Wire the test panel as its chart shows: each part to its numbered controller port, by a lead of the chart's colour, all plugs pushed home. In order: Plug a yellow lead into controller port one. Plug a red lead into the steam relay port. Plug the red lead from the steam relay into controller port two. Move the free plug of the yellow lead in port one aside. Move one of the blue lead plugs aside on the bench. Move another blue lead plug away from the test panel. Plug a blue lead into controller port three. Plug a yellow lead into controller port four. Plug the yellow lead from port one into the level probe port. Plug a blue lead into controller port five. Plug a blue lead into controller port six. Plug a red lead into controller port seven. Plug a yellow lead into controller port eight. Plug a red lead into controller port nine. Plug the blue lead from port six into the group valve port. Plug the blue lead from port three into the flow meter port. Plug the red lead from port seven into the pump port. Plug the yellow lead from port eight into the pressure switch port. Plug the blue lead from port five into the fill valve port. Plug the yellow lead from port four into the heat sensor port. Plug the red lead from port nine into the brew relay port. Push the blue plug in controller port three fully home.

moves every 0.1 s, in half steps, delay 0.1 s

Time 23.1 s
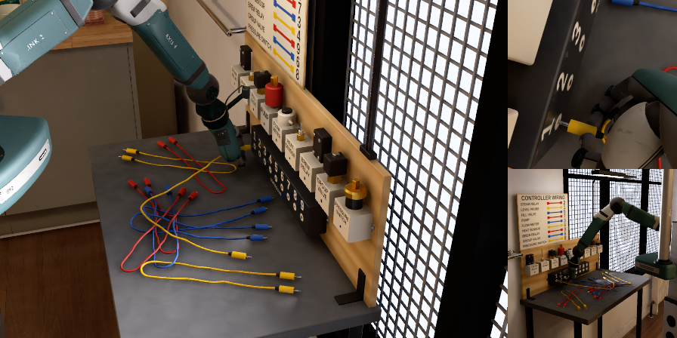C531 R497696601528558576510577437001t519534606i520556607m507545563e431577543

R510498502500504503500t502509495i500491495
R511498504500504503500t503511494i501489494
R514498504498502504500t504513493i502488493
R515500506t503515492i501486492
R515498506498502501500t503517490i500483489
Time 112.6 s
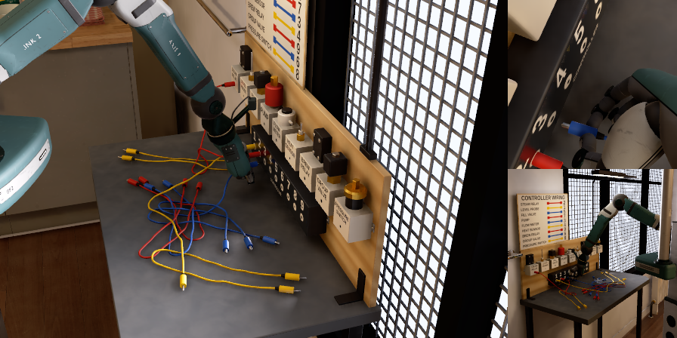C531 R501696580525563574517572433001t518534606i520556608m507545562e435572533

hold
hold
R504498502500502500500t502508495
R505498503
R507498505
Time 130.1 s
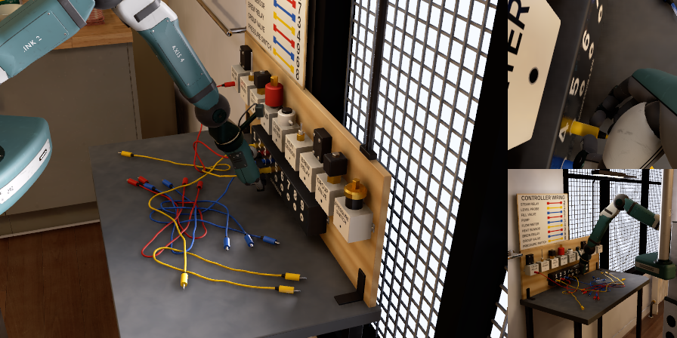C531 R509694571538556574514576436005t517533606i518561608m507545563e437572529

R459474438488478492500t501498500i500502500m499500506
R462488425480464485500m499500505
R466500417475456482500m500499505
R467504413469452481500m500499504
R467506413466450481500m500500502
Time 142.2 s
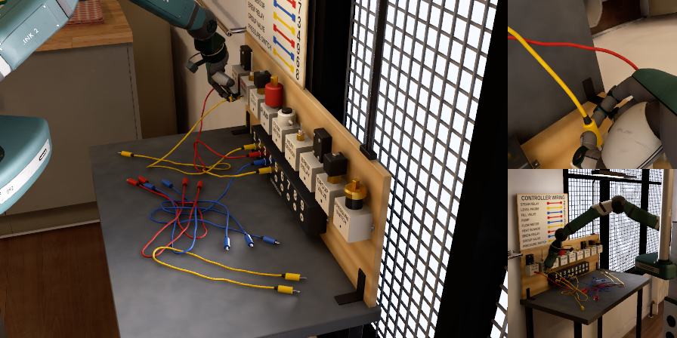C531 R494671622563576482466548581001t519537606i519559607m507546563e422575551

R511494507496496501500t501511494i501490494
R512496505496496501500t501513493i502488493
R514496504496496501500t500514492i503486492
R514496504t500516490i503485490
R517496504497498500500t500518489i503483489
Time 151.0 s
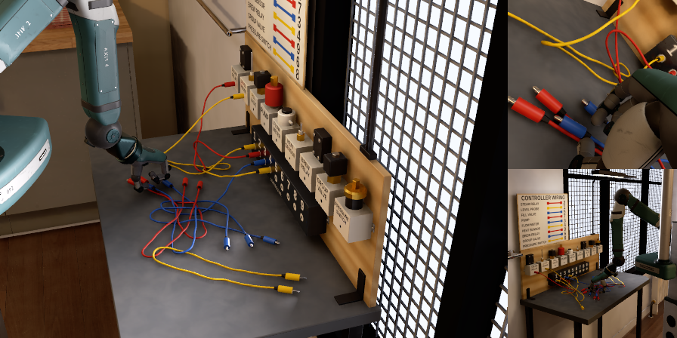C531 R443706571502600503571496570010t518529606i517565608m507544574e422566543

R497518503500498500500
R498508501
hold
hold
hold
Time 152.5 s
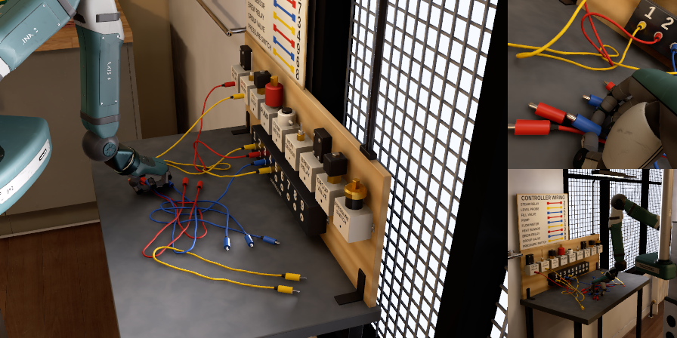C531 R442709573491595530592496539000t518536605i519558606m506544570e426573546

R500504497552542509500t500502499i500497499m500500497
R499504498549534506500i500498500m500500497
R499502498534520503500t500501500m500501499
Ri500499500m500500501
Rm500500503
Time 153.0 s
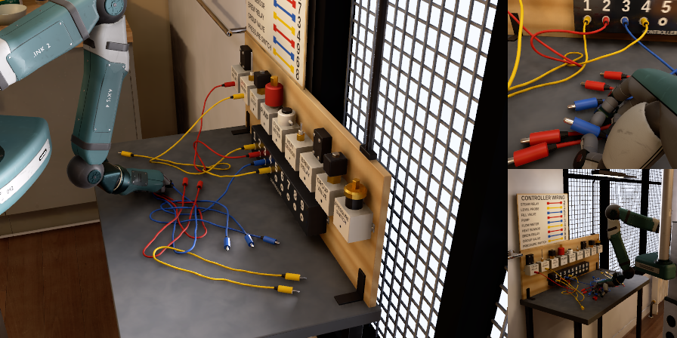C531 R442709573499575566600497506002t517534606i518558607m507544565e431587550

R500502500i500499500m500500504
Rt501502499i501497499m500500504
R500502500500500500500t501508496i501492496m500500502
Rt502515492i503486492m500500499
Rt503519489i504483489m500500497
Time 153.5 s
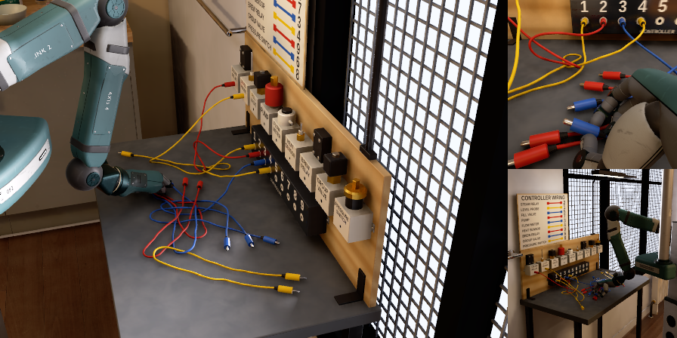C531 R442709573499574567600496505001t517534606i519558607m507544570e432588551

Rm500500497
Rm500500497
Rm500500497
Ri504483490m500500497
R500500500
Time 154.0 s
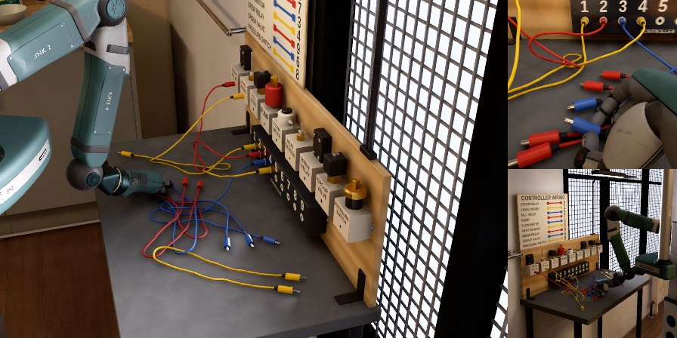C531 R443709574499574567600496505000t517536605i519557607m507544566e432588551

R500496500m500501498
R500490500
R500484500
R500478500
R500474500
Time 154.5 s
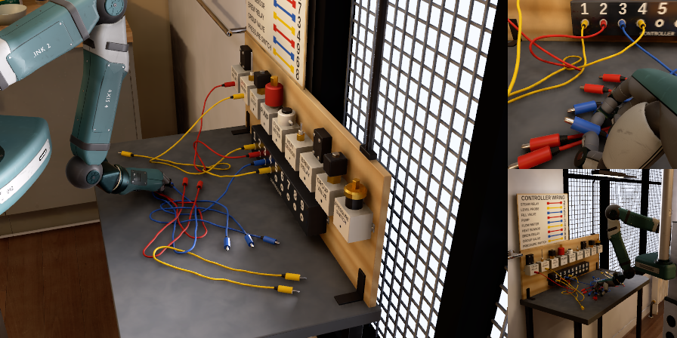C531 R443707574499574567600496505000t517537605i518557607m507545563e431586550

R500476500
R500486500
hold
hold
hold
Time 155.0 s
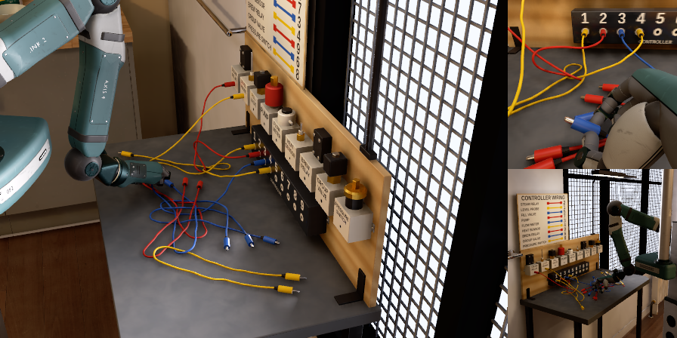C531 R443703574499574567600496505000t517537605i518557607m507545563e430581549

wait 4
R516492494502510509500
R535482489504520517500
R553474482505528525500
R560472479504532527500
R565468478506534529500
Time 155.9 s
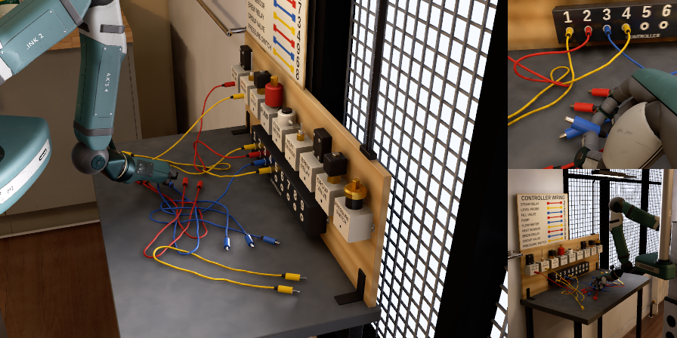C531 R448700572499573569600507494000t518537605i518557608m507545563e430575544

R566468480506536529500
R566472477506536529500
R568476475506538529500
R569480477506538529500
R569484477506538529500
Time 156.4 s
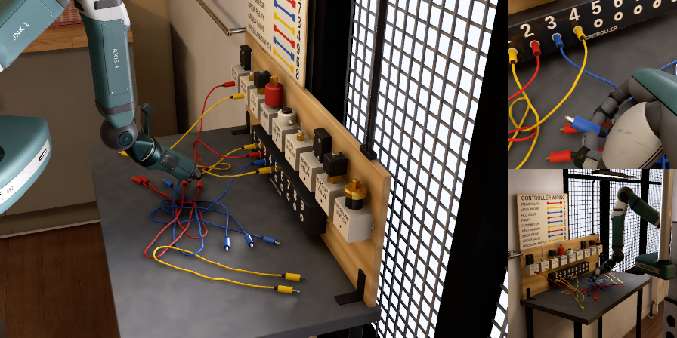C531 R465693568503569573588533465000t518537604i518557608m507545563e427562531

R571490476506538529500
R569496474506538526500
R569502474506538526500
R569506477504540527500
R572510477504540527500
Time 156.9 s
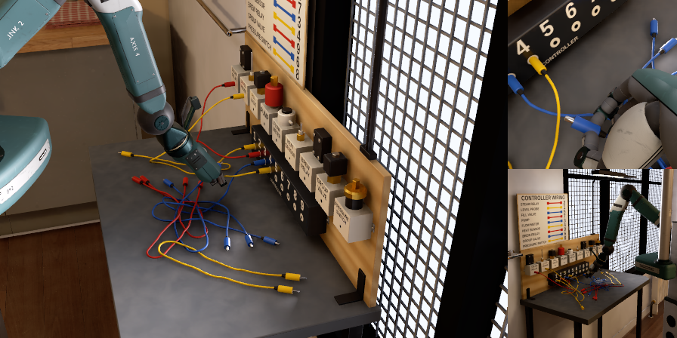C531 R482691563511566574561555442000t518537604i518557608m507545563e429560525

R573510479503538523500t502517491i504482488
R574514483502532519500
R573514492501526514500
R561516499500516510500
R548514505
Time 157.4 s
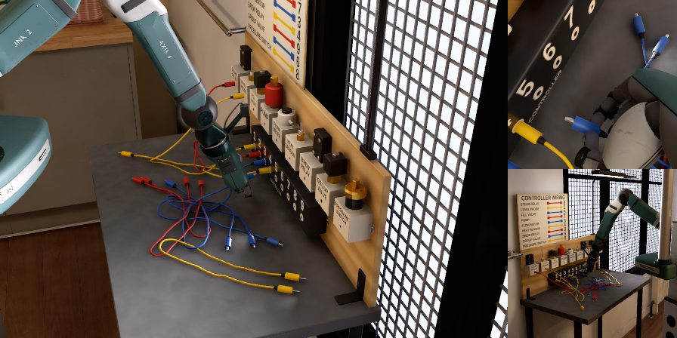C531 R501694560520567571529566430000t517537605i519557608m507545563e436566523

R527508504
hold
R500500497
hold
hold
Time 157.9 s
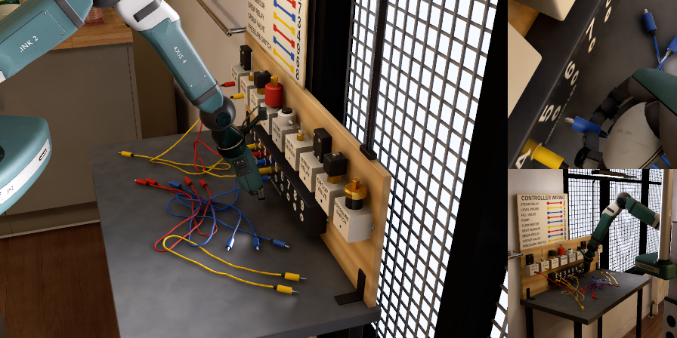C531 R507696560521568571525566429000t517537605i519557608m507545563e439570524

hold
R499502506503512503500
R499506508506522508500
R499508511508528509500
R500506510506526508500
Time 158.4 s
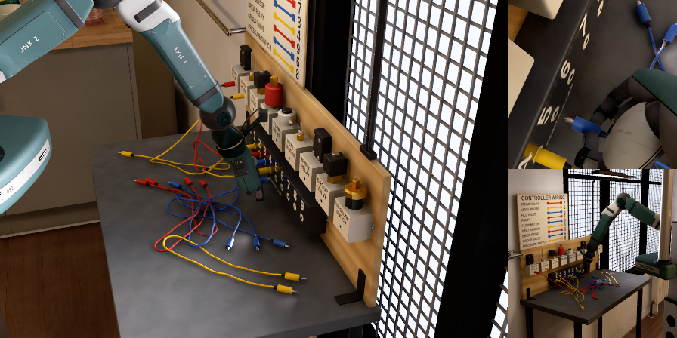C531 R507697561525567570516569429000t517537605i519557608m507545563e439571524

R499504506504516505500
hold
R500500500
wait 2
R502498499498496501500
R503498497497492500500
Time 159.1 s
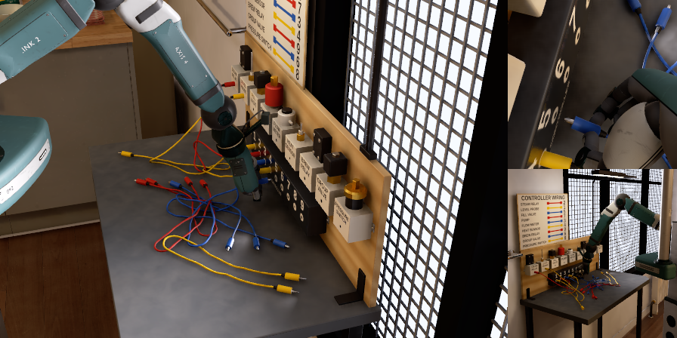C531 R508697562530566569507571430000t517537605i519557608m507545563e439572525

R506498498497490500500
R506500498497490500500
R507500499
R508500501
R511498504500500500500
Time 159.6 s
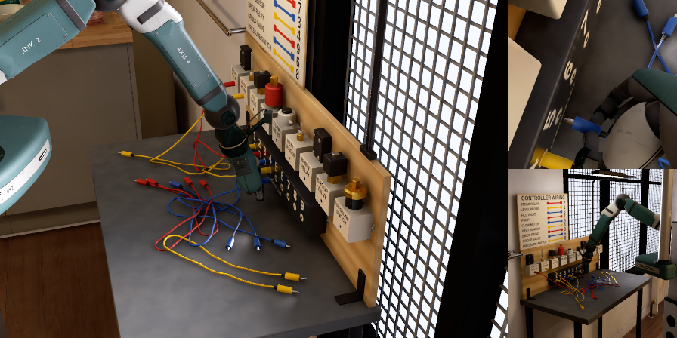C531 R509697562525567569512569429000t517537605i519557608m507545563e440572525

R513498503
R511494501
R509490498
R512490498500502500500
R516490500500502503500
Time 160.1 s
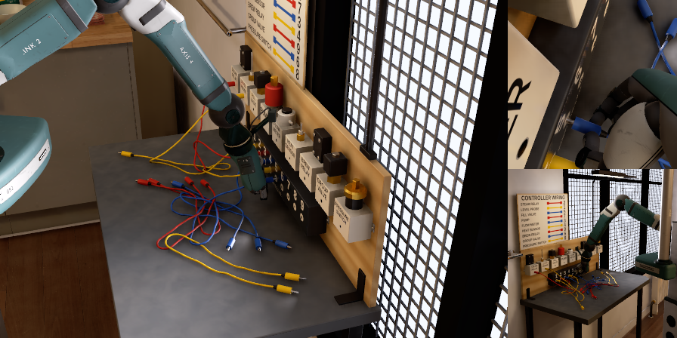C531 R511697562525568569512569428000t517537605i518558608m507545563e440573525

R518492503500502503500
R521494506
R522494508
R522494508
R517496504
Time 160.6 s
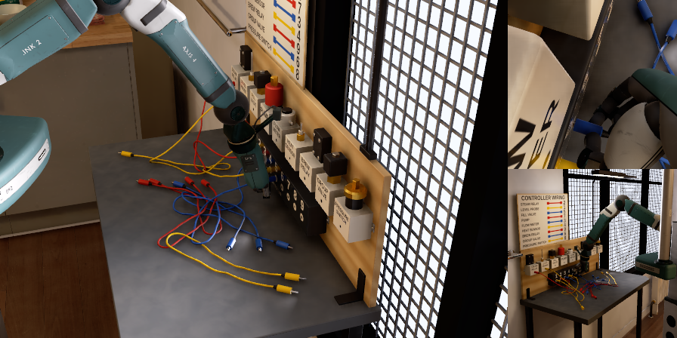C531 R513696563525568568510569428000t515537604i518558608m507545563e441574525

R514496504
R510498502
R503498500502498496500
hold
hold
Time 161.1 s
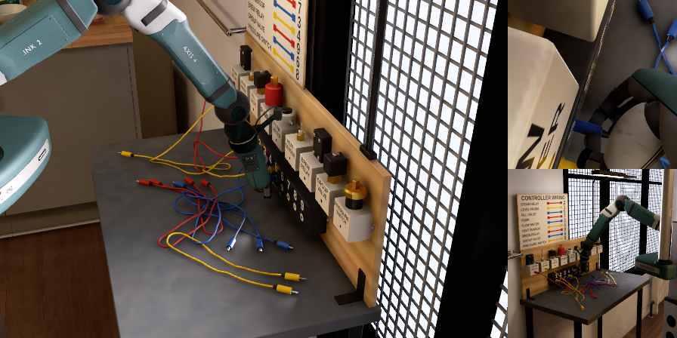C531 R513696562526568569510569428000t515537605i518557608m507545563e441574525

hold
R503498500t502509496i502490495
R500498500t500500499i500499500
R499498498t500498500i500502500
R497496497t500496501i500504499
R490486488500500500500t500489500i499510499m500499503
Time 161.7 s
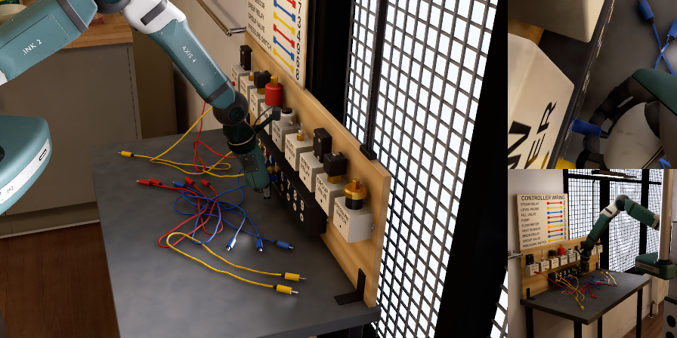C531 R513696562526568569511569428002t515535605i518559609m507545563e441573525

R480474472499500498500t501489501i499511499m500499507
R479470450500496490500t501493501i499507500m500498507
R484476430499490480500t501498501i499502500m500500506
R497492412495480468500i500499500m500500505
R508506400490474459500
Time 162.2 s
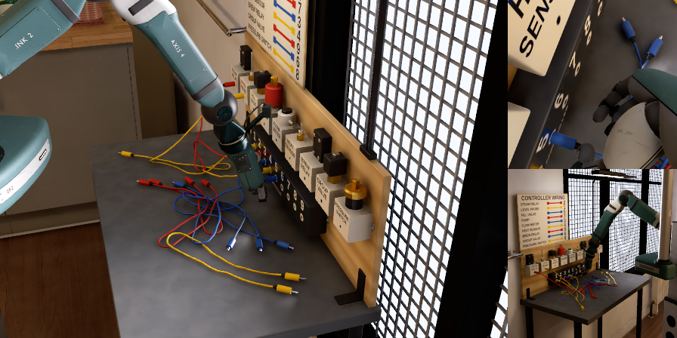C531 R509690553528566570518568429017t516524606i517570607m507543570e437566519

R515514395483474454500
R516514394478474451500
R516516396473478452500
R517516401470482454500
R516520415471486462500
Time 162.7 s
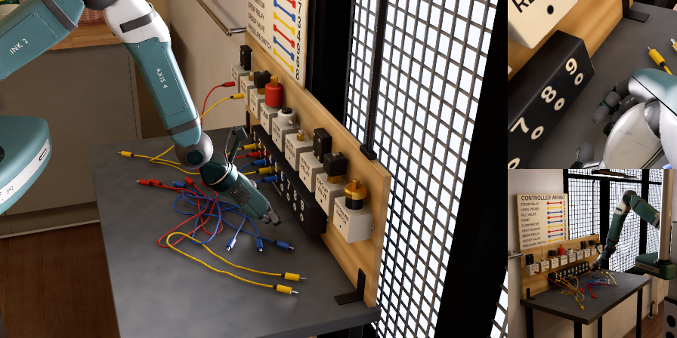C531 R513693528538563567557542429017t516524606i517569607m507543574e442568507

R512526433475490469500
R510536461482494481500
R507540484492496491500
R505528496
hold
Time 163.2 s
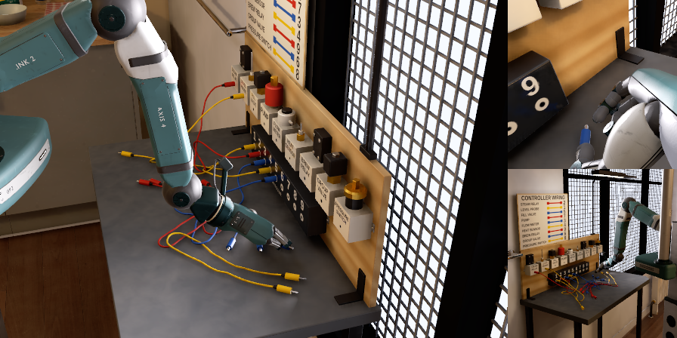C531 R517700514547565560570514430017t516524606i517569607m507543574e449579500

R500500497500500500500
hold
R500502500
R501512504499498498500
R501522507496496495500
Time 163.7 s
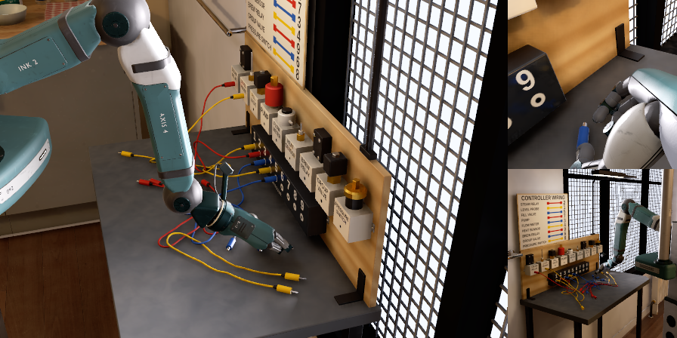C531 R517702514547565559570514430017t516524606i517569607m507543574e450580500

R502528506496496495500
R501528504
R506518508499498498500
R511508514500496500500
R516502520500496500500
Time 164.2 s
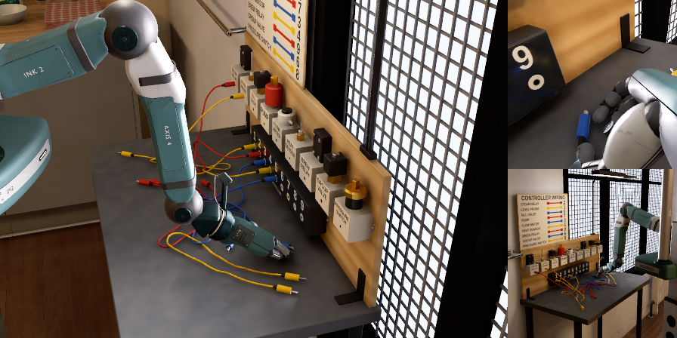C531 R518707515547565559572510431017t517524606i517569607m507543574e453586501

R516500523500496500500
R516500523499494498500m499500501
R512502524496492495500
R509504521490488488500
R504508515485486481500
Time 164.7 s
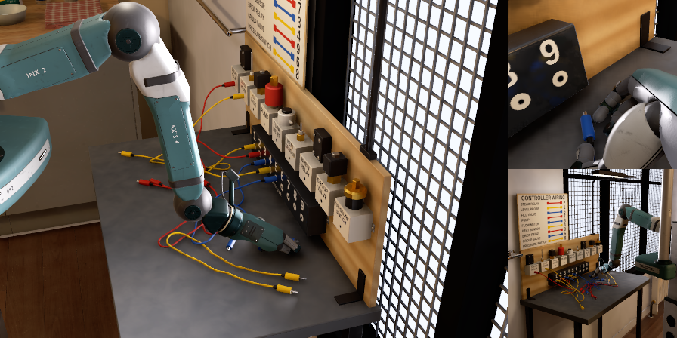C531 R521708521545565561575508435017t517524606i517569607m506543574e453588504

R502506506487490485500
R501502502
hold
hold
R499502496t500505500i500495500
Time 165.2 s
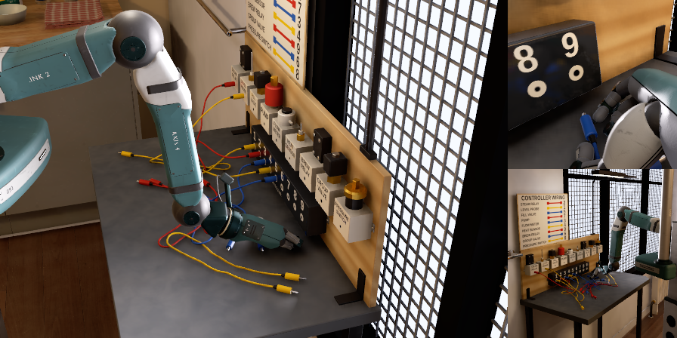C531 R522709523547566559580496440016t517525606i517569607m506543574e454592505

R499502493500502500500
R500502490
R500502490500502500500i501495500
R500502490i501495500
Rt499498500i501495500
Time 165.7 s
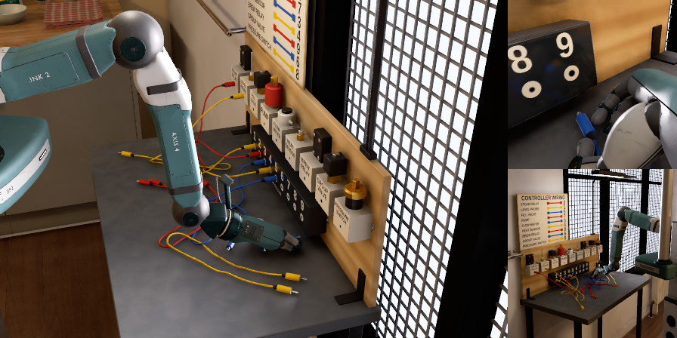C531 R522709522548566558579496439010t518529606i518564608m506543574e455592505

Rt499497500i500495500
R499500498498500501500i500495500
R497498490491498505500i501495500
R495496478482494510500i501494499
R492496468474490516500i501494499
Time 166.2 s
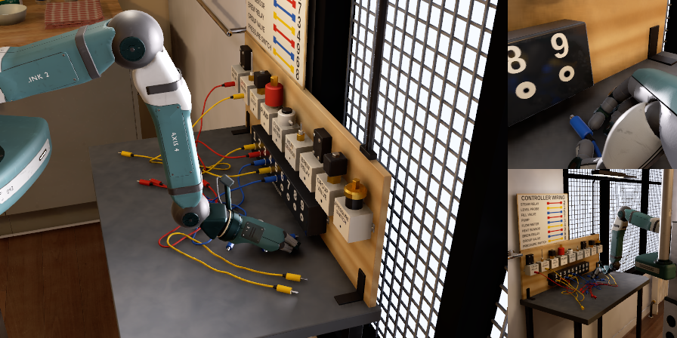C531 R522709520547568557579496439009t518527606i519557608m506543574e454591504

R491494464470486520500t499503500i500498499m500500499
R492494465465480521500t499505499i500498498m501500497
R496496470463476518500t500505499
R497496474463472515500t500504499i500497499m500500497
R498496478462468513500t500504499m500500497
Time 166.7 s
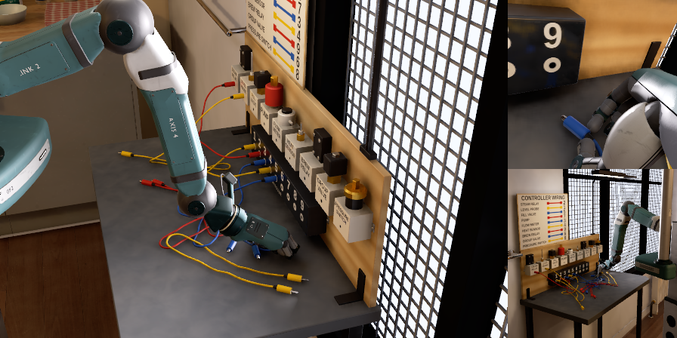C531 R519709511528587541588493453004t518530606i519554607m507543572e451583499

R497496484460464512500i501496499m500500497
R498498488461462509500t500504498i501495498m500500497
R500500490462460508500m500500497
R501500492462458508500t500504498i501494497m500500497
R499500493462458508500m500500497
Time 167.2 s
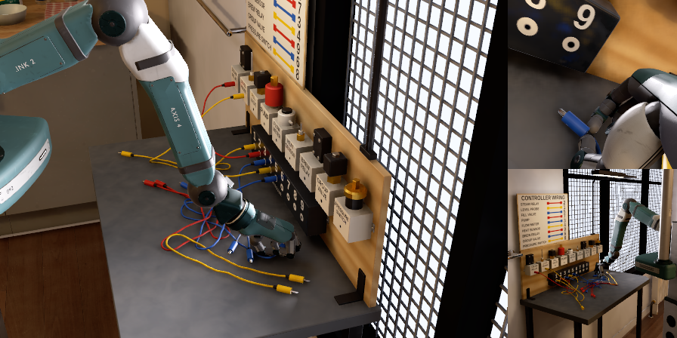C531 R518709506512598514598490485001t519533606i519553608m506543567e450579498

R498500494464458506500i501495498
R498500494471464506500t499502499m500501499
R499500496478474505500m500501501
R499500498488486502500
R500500500
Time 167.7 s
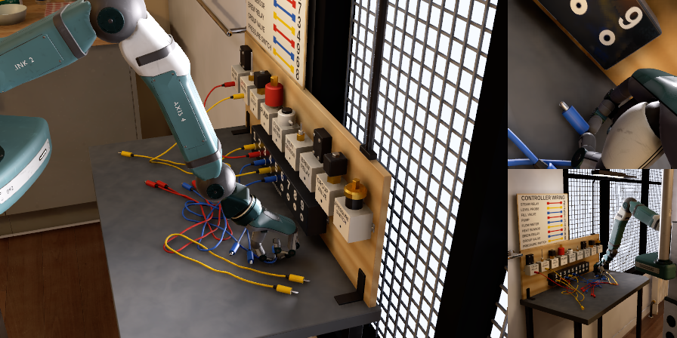C531 R518709503506599489598496519000t519534606i520551608m507544565e449578498

hold
hold
hold
hold
hold
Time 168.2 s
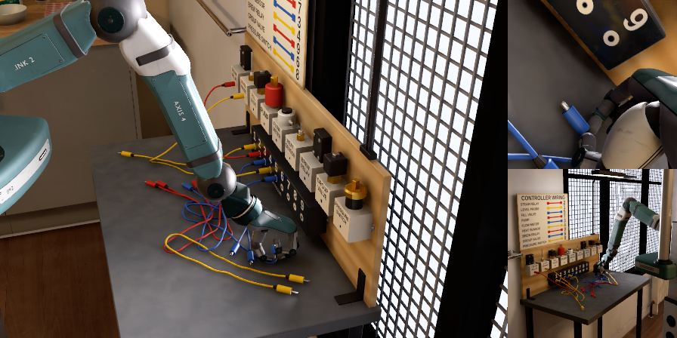C531 R518709503507599487598496521000t519534606i520551608m507545566e449578498

hold
hold
hold
hold
hold
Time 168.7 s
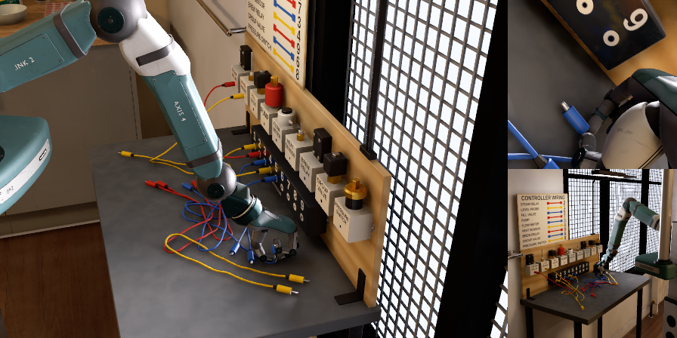C531 R518709503507599487598496521000t519534606i520551608m507545566e449578498

hold
Rm500499501
R500502500t499500500i500500499m500499503
Rt499497501i499507500m500499505
Rt498495500i498513500m500500506
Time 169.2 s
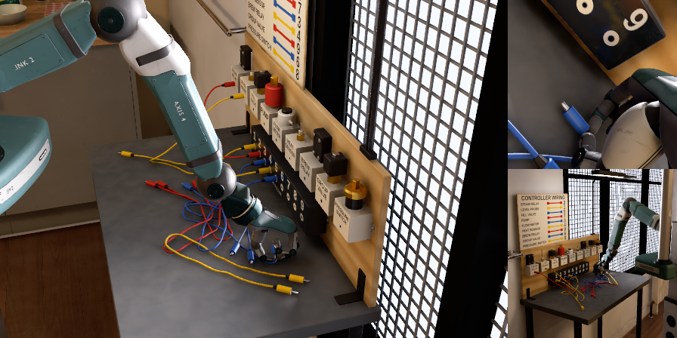C531 R518709503507599487598496521000t519534606i520551608m507544567e449578498

R500496500507508499500t499495501i498513500m500500506
R500490500515520496500t499496499i498508500
R499484498528532493500t500498500
R499484498534540491500t500500499
R497488500541546490500
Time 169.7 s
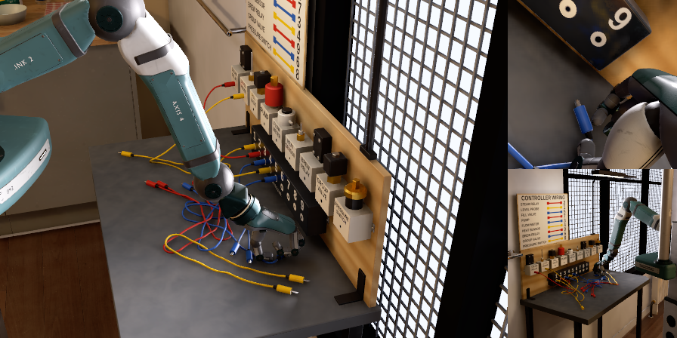C531 R518707504508600497599492508011t517528606i517565608m507543574e449577498

R497494500542546489500i500499500
R497498500542546489500
R497500500545544489500
R496502501545542489500
R496502501542538489500
